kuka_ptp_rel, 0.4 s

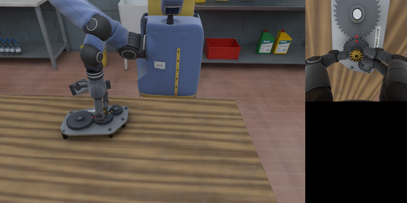R joints 153 37 -138 118 -66 39 -33, 636 -268 935, 0 0 -100, -98 -21 0, 36, tips 0 -30 158, 15 28 160, -15 28 160. Torso joints 383. Base. Camera 1334 2 1546, -79 -7 -61, -8 100 0

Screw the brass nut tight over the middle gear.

PTP_REL {A1 1.92, A2 -1.44, A3 -3.14, A4 0.27, A5 3.48, A6 0.85, A7 -40.25}
GRIP(35.7)
